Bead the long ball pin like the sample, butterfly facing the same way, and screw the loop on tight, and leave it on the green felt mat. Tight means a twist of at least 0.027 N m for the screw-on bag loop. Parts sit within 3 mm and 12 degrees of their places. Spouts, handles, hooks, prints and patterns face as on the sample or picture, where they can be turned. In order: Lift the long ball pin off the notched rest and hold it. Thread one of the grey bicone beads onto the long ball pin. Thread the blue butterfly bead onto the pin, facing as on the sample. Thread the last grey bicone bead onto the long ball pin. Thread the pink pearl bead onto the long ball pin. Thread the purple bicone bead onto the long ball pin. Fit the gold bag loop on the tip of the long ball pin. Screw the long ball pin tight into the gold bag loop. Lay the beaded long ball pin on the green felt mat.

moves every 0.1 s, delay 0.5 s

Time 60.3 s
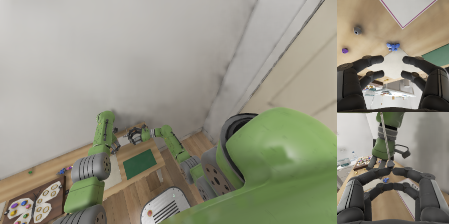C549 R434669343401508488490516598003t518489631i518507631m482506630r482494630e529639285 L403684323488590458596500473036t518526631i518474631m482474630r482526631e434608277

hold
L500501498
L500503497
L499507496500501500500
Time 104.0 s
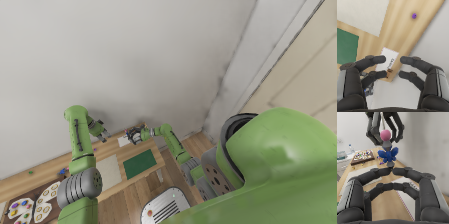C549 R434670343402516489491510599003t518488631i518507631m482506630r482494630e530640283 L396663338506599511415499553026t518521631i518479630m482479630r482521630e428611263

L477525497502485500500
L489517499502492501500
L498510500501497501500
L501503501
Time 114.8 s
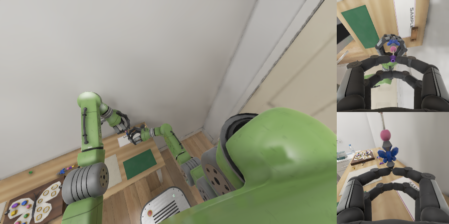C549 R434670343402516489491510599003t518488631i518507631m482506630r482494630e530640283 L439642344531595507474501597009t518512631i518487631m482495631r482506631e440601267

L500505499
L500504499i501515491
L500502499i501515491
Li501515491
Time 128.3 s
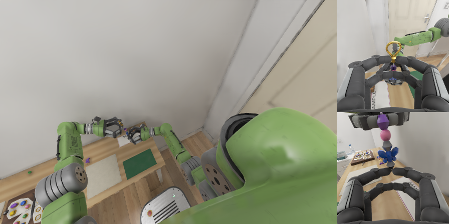C549 R434669343402516489491510599003t518489631i518507631m482506630r482494630e530637284 L434641343592530526527500404006t518512631i518490631m482494629r482506629e420603265

Ri498487491
Ri498487491
Ri498487491
Ri498487491
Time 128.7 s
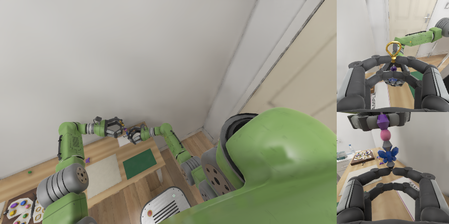C549 R434669343402516489491510599003t518489631i518507631m482506630r482494630e530637284 L434641343592530526527500404006t518512631i518490631m482494629r482506629e420603265

Ri498487491
Ri498487491
Ri498487491
Ri498487491
Ri498487491
Ri498487491
Ri498487491 L501500499
Ri498487491 L500501499
Ri498487491 L499501498e499503501
Ri498487491e500501501 L498501498e499506500
Ri498487491e499499501 L499501498500500501500e499507500
Ri498487491 L499501498e499504501
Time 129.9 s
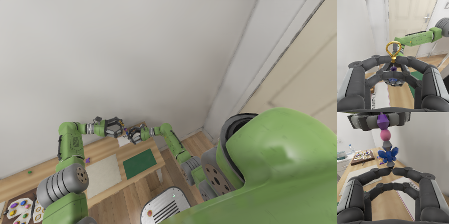C549 R434669343402516489491510599003t518489631i518507631m482506630r482494630e530637284 L434641343592530526527500404006t518512631i518490631m482494629r482506629e420603265

Ri498487491e499499502 L499502498e499505501
Ri498487491e499499502 L500502498e499506501
Ri498487491e499498502 L501503499e500506501
Ri498487491 L502503499e500504501
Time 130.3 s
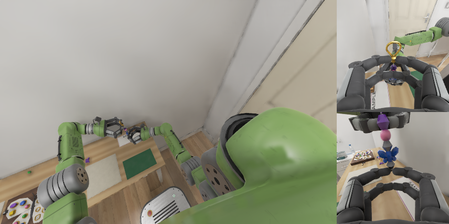C549 R434668343402516489491510599003t518489631i518507631m482506630r482494630e530637284 L434641343592530526527500404006t518512631i518490631m482494629r482506629e420605265

Ri498487491 L503502499e500503501
Ri498487491 L504503499
Ri498487491 L504503499500500501500
Ri498487491 L502502499499500504500
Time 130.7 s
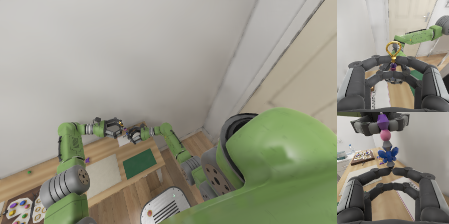C549 R434668343402516489491510599003t518489631i518507631m482506630r482494630e530636284 L433642343592531526527500404006t518512631i518490631m482494629r482506629e420607264

Ri498487491 L499500499499500507500
Ri498487491 L499499499499500508500
Ri498487491 L499499499499500508500
Ri498487491
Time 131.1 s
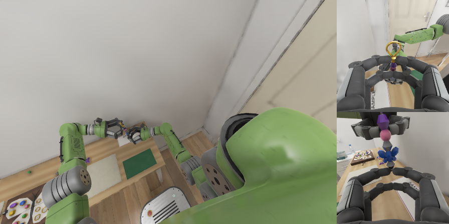C549 R434668343402516489491510599003t518489631i518507631m482506630r482494630e530636284 L434643343591531526527500404006t518512631i518490631m482494629r482506629e421608264

Ri498487491 L500498499500500502500
Ri498487491
Ri498487491
Ri498487491
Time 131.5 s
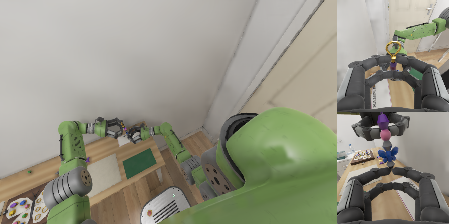C549 R434668343402516489491510599003t518489631i518507631m482506630r482494630e530636284 L434644343588541525527501404006t518512631i518490631m482494629r482506629e422608263

Ri498487491
Ri498487491 L501500498
Ri498487491
Ri498487491
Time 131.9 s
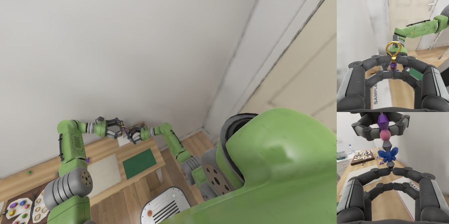C549 R434668343402516489491510599003t518489631i518507631m482506630r482494630e530636284 L434644343587542525527502404006t518512631i518490631m482494629r482506629e422608263

Ri498487491
Ri498487491
Ri498487491
Ri498487491
Ri498487491
Ri498487491
Ri498487491
Ri498487491
Ri498487491
Ri498487491
Ri498487491
Ri498487491
Ri498487491
Ri498487491
Ri498487491
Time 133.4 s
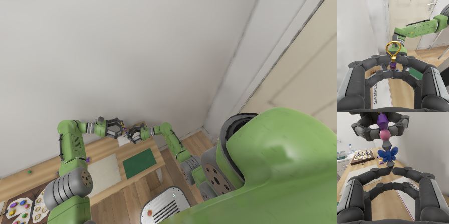C549 R434668343402516489491510599003t518489631i518507631m482506630r482494630e530636284 L434644343587542525527502404006t518512631i518490631m482494629r482506629e422608263

Ri498487491
Ri498487491
Ri498487491
Ri498487491
Ri498487491
Ri498487491
Ri498487491
Ri498487491
Ri498487491
Ri498487491
Ri498487491
Ri498487491
Ri498487491
Ri498487491
Ri498487491
Ri498487491
Ri498487491
Ri498487491
Ri498487491
Ri498487491
Ri498487491
Ri498487491
Ri498487491
Ri498487491
Ri498487491
Ri498487491
Ri498487491
Ri498487491
Ri498487491
Ri498487491
Ri498487491
Ri498487491
Ri498487491
Ri498487491
Ri498487491
Ri498487491
Ri498487491
Ri498487491
Ri498487491
Ri498487491
Ri498487491
Ri498487491
R501499499500499500500i498487491
R501499499500497500500i498487491
R500499500500495500500i498487491 L501500499
R500499500500491500500i498487491
R500499501499488500500i498487491
R500500501499485500500i498487491
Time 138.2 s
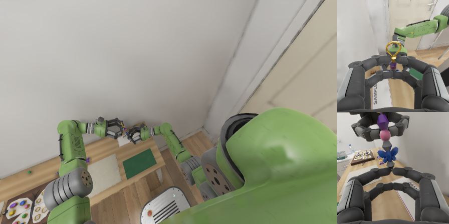C549 R434668343402516489491510599003t518489631i518507631m482506630r482494630e530636284 L434644343587542525527502404006t518512631i518490631m482494629r482506629e422608263

R500500500500484499500i498487491 L501500499
R501500500500483499500i498487491
R501499500500484499500i498487491
R500499500500485500500i498487491
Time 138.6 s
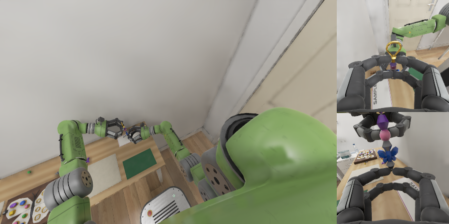C549 R434668343403516480481510598003t518489631i518507631m482506630r482494630e527635291 L434644343587542525527502404006t518512631i518490631m482494629r482506629e422608263

R500499499500487500500i498487491
R500499499500491499500i498487491
R501498499500494499500i498487491
Ri498487491
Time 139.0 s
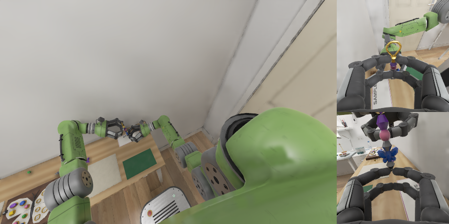C549 R434668343411516458460511591003t518489631i518507631m482506630r482494630e521629305 L434645343587542526527502404006t518512631i518490631m482494629r482506629e422608263

Ri498487491
R500499499i498487491
Ri498487491
Ri498487492
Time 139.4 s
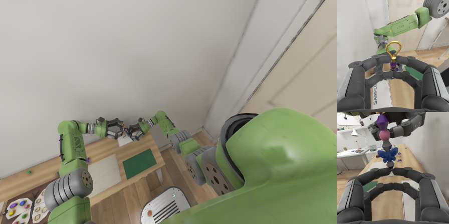C549 R434668342418516445446512583003t518489631i518507631m482506630r482494630e516624314 L434645342587542525527502404006t518512631i518490631m482494629r482506629e423608262

Ri498487492
R501499499i498487491
Ri498487491
Ri498487492
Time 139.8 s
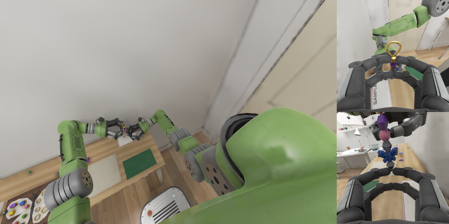C549 R434668342419517443445512582003t518489631i518507631m482506630r482494630e515623315 L434644342587542525527502404006t518512631i518490631m482494629r482506629e422608263

Ri498487492
R501499497i498487492 L501499497
R502499496500498500500i497487491 L502499496500501500500
R504499493500496500500i497487491 L504499493500502500500
R506499491500494500500i497487492 L505499491500503500500
R507499488500493500500i497487492 L507499488500504500500
R507499486500492500500i497487492 L508499487500505500500
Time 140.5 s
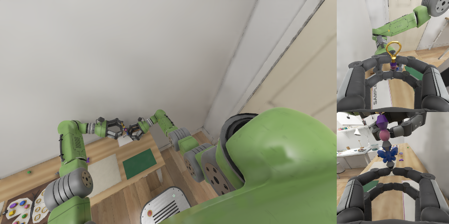C549 R434668342419517443445512582003t518489631i518507631m482506630r482494630e515624315 L434644342587542525527502404006t518512631i518490631m482494629r482506629e423608262

R508499484500491500500i497487492 L509499485500505500500
R509499484500490500500i497487492 L509499484500505500500
R509499484500490500500i497487492 L509499484501505500500
R509499484500490500500i497487492 L509499485500505500500
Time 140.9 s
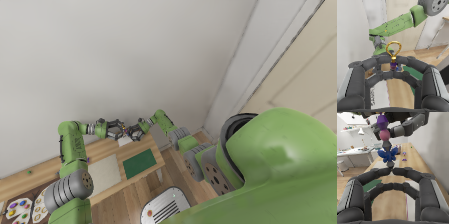C549 R436668339424517438439512578003t518488631i518507631m482506630r482494630e515623316 L436644339588542522524502403006t518512631i518490631m482494629r482506629e424608261

R508499484500491499500i497487492 L508499485500505500500
R508499485500491500500i497487492 L508499486500505500500
R507499487500492500500i497487492 L507499487500505500500
R506499489500493500500i497487492 L506499489500504500500
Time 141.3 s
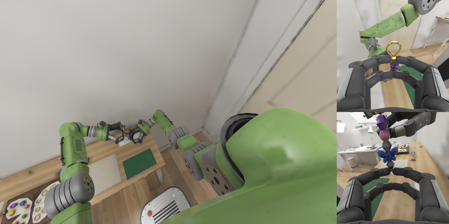C549 R440668333432517428429512570003t518489631i518507631m482506630r482494630e513621317 L439644333589542516517502401006t518512631i518490631m482494629r482506629e426608259

R505499491500495500500i497487492 L505499492500503500500
R504499494500497500500i497487492 L504499495
R502499496i497487491 L502499497
R501499498500499500500i497487492
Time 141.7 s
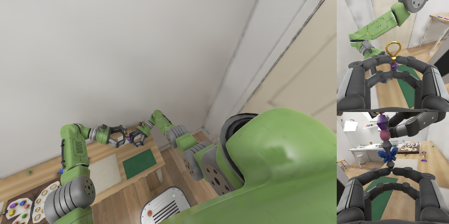C549 R443668327442517421421512560003t518489631i518507631m482506630r482494630e512619318 L442644327590542510510502401006t518512631i518490631m482494629r482506629e428607256

Ri497487492
Ri497487492
Ri497487492
Ri497487492
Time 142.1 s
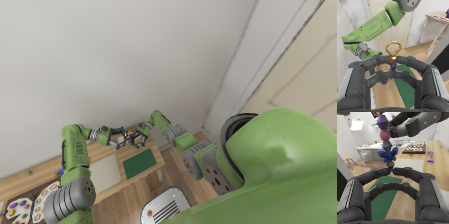C549 R444668325446517418418512557003t518489631i518507631m482506630r482494630e511619318 L444644325590543508508502400006t518512631i518490631m482494629r482506629e429606256

Ri497487492
R501499498i497487492 L501498499
Ri497487492 L501497499
Ri497487492
Ri497487492 L500497499
Ri497487492
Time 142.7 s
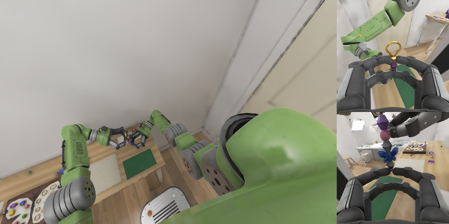C549 R444668325446517417418512556003t518489631i518507631m482506630r482494630e511618318 L444644325590542508508502400006t518512631i518490631m482494629r482506629e429606256

Ri497487491
Ri497487491
Ri497487491
Rt500505497i499493496m500494497r500506497
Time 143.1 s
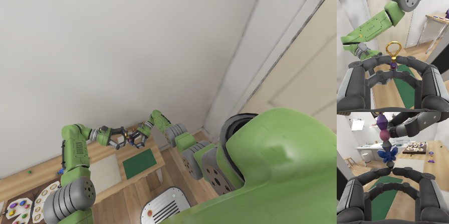C549 R444668325446517418418512556003t518489631i518507631m482506630r482494630e511618318 L444644325590542508508502400006t518512631i518490631m482494629r482506629e429606256

Rt500500501i500499500m500499500r500501500
Rt500499500i500501500m500501500r500499500
Rt500498500i500502500m500502500r500498500
Rt500497500i500503500m500502500r500498500
Rt500496500i500503500m500503500r500497500
Rt500492500i500509500m500510500r500490500
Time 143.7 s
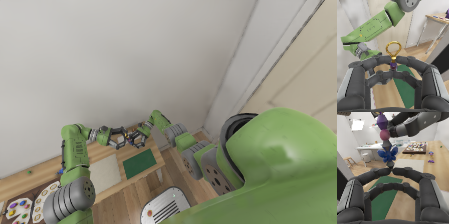C549 R444668325446517418418512556003t518489631i518507631m482506630r482494630e511618318 L444644325590542508508502400006t518512631i518490631m482494629r482506629e429606256

Rt500495499i500509500m500510500r500490500
Rr500492500
Rm500504500
hold
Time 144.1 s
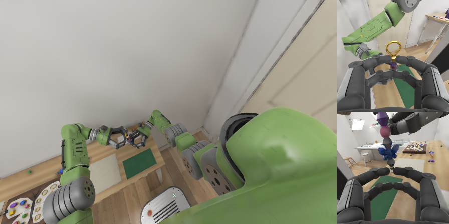C549 R445668325446517417418512556007t518486632i518510631m482508630r482492631e511618318 L444644325590542508508502400006t518512631i518490631m482494629r482506629e429606256

hold
hold
Rt500501500
hold
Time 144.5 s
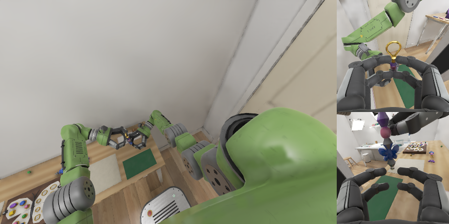C549 R445668325446517417418512556022t518480631i518518631m482518630r482482631e511618318 L444644325590542508508502400006t518512631i518490631m482494629r482506629e429606256

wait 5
R500499498501500501500 L499499497
R500499499502500503500 L497498494
R501499500505500509500 L492497485
R501499502509500515500e501502500 L486497479502501500500e497496490
R500499502514499522500 L485500481510505504500
R499498503518499527500 L487503489520509508500
R499498504521499530500e503505498 L490505495526512510500e500506496
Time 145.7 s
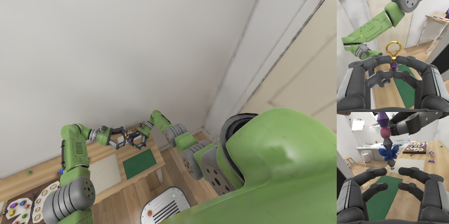C549 R444668325446517418418511556022t518481631i518519631m482519630r482481631e511619317 L443644325590542508508502400006t518512631i518490631m482494629r482506629e429606255

R500497505522499532500e502499500 L491506499527513511500e500504498
R500496505523499532500e501497502 L493506500527514511500e501501499
R500495504524500532500 L494506501527515512500e502501498
R500494503525500532500e505507494 L495505501527516512500e503501498
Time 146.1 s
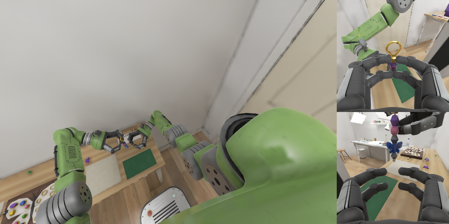C549 R444668326443515419418482555022t518481631i518519631m482519630r482481631e512621317 L438644318589545509504512401006t518512631i518490631m482494629r482506629e428606251

R501494502525500531500 L496504501526517512500
R501492503525501531500 L496503501525517512500
R502495502526501530500 L496504500524518513500
R502493502527501530500 L497504500524518513500
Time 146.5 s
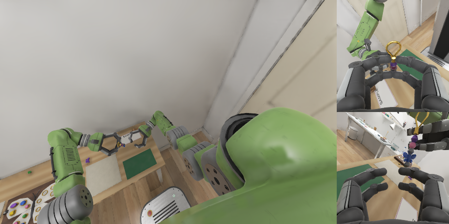C549 R443668329437513423437434540022t518481631i518519631m482519630r482481631e514623315 L434647318583554511481547414006t518512631i518490631m482494629r482506629e429608249

R503493501527501529500 L498504500524519513500
R504494500527502529500 L499504500523520513500
R504493500528502528500e505507494 L499504499522520514500e505510497
R505493499528502528500 L499504499521521514500
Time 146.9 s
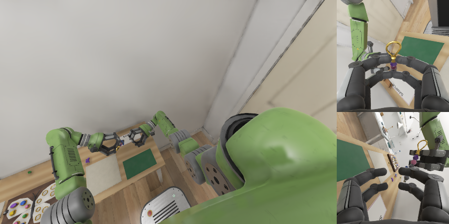C549 R443665330431510428475404510022t518481631i518519631m482519630r482481631e517627312 L432649319576564514454568443006t518512631i518490631m482494629r482506629e431611248

R506493499529502528500 L499504498521522514500
R506496498529503527500 L499505498520522514500
R506496498530503526500 L499506497519523514500
R507496497530503525500 L499507497518523515500
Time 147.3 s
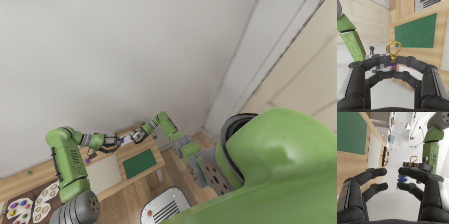C549 R444663331426508433515405472022t518481631i518519631m482519630r482481631e521631307 L430652320567572517430569483006t518512631i518490631m482494629r482506629e433617246

R507496497531503525500 L499507496517524515500
R507498497530504524500 L500508496516524515500
R507499497528504522500 L499509496515525515500
R506499497523503518500 L499511496514524514500
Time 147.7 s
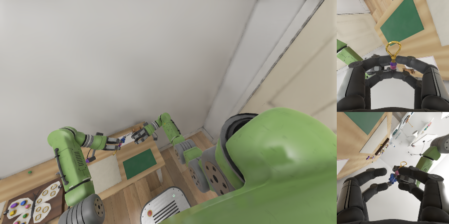C549 R446661332421505438545437438022t518481631i518519631m482519630r482481631e524635302 L429654319557579520419553525006t518512631i518490631m482494629r482506629e435622244

R504499498519502514500 L500511497513523514500
R503499499512502508500 L505510501509518510500
R502500499506501504500 L510507505506512507500
L510503505
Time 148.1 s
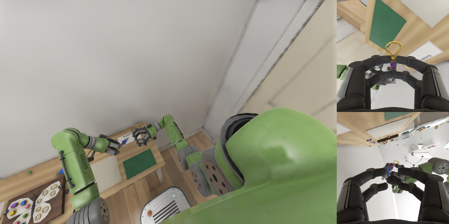C549 R448660331417502444555486418022t518481631i518519631m482519630r482481631e527638296 L428658318547586522426525562006t518512631i518490631m482494629r482506629e438628242

L507501503
L504499501
R500499499
hold
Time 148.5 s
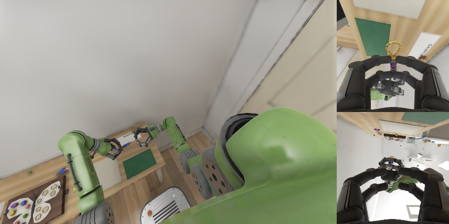C549 R450660331415501447553515416022t518481631i518519631m482519630r482481631e529639294 L429663318539589523445503583006t518512631i518490631m482494629r482506629e441633241

hold
hold
L500500499
hold
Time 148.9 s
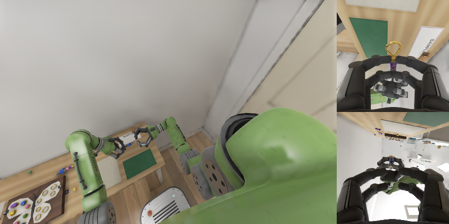C549 R450660331415500447553516417022t518481631i518519631m482519630r482481631e529639294 L431663320537590523447500585006t518512631i518490631m482494629r482506629e441634241

R500499499 Lt500490493i500515492
R499499498
R498499498
R498499498
R497499497
R496499497
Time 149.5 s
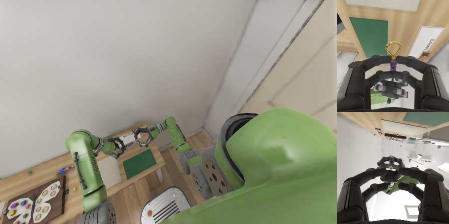C549 R450660331415500447553516417022t518481631i518519631m482519630r482481631e529639294 L431663320537590523447500585006t518512631i518490631m482494629r482506629e441634241

R496499497
R495499497
R495499496
R496499496
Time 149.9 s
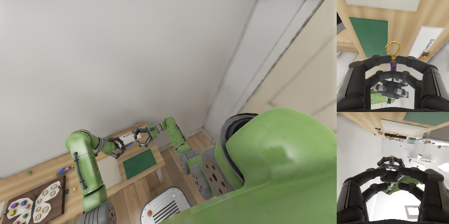C549 R449659330415500447553516417022t518481631i518519631m482519630r482481631e528639294 L431663320537590523447500585006t518512631i518490631m482494629r482506629e441634241

R497499497
R497499498
R498499498
R499499498
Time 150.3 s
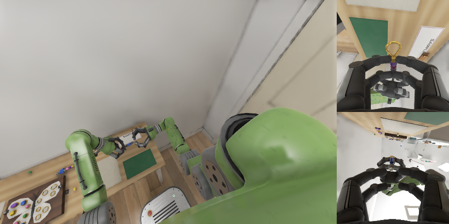C549 R447659329415500447553516417022t518481631i518519631m482519630r482481631e528640293 L431663320537590523447500585006t518512631i518490631m482494629r482506629e441634241

hold
hold
hold
hold
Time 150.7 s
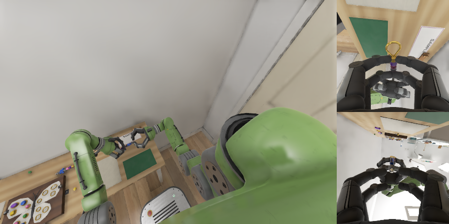C549 R445659329415500447553516417022t518481631i518519631m482519630r482481631e528640293 L431663320537590523447500585006t518512631i518490631m482494629r482506629e441634241

hold
hold
hold
Rt500505500i500494499m500495500r500505500
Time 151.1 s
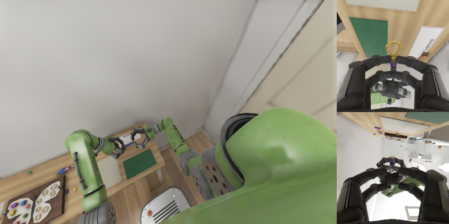C549 R445659328415500447553516417022t518481631i518519631m482519630r482481631e527640293 L431663320537590523447500585006t518512631i518490631m482494629r482506629e441634241

hold
Rm500495500r500505500
Rt500503500i500495500m500495500r500505500
Rt500503500i500495500m500495500r500505500
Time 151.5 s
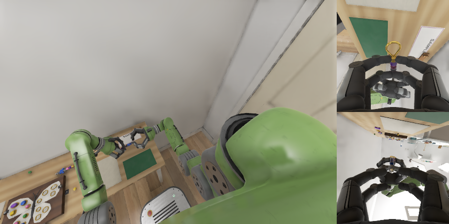C549 R445659328415500447553516417022t518481631i518519631m482519630r482481631e528640293 L431663320537590523447500585006t518512631i518490631m482494629r482506629e441634241

Rt500503500i500495500m500495500r500505500
Rt500499500i500495500m500495500r500505500
Ri500501500m500495500r500505500
Rt500500499i500499500m500498500r500502500 Li500515490
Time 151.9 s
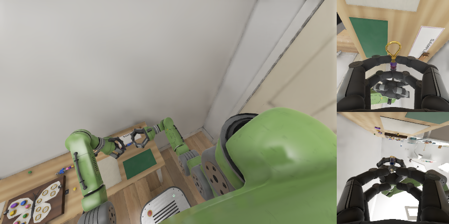C549 R445659328415500447553516417010t518486631i518513630m482513631r482487631e528640293 L431663320537590523447500585006t518512631i518490631m482494629r482506629e441634241

Rt500504498i500497498m500498498r500502498
Rt500506498i500492496m500495496r500505496
Rt500506497i500491495m500493495r500507495
R500500500i500491495
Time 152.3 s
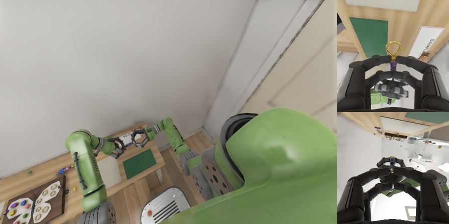C549 R445659328415501447553516417007t518486631i518509631m482508631r482493631e528640293 L431663320537590523447500585006t518512631i518490631m482494629r482506629e441634241

Rt500506497i500490495m500493496r500507496
hold
Ri500491495
hold
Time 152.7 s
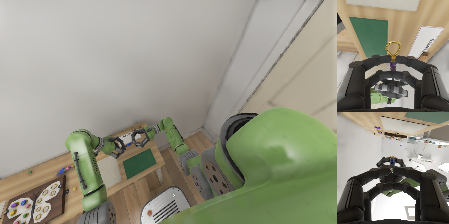C549 R445659328415500447553516417004t518488630i518509630m482506629r482494629e528640293 L431663320537590523447500585006t518512631i518490631m482494629r482506629e441634241

hold
hold
hold
hold
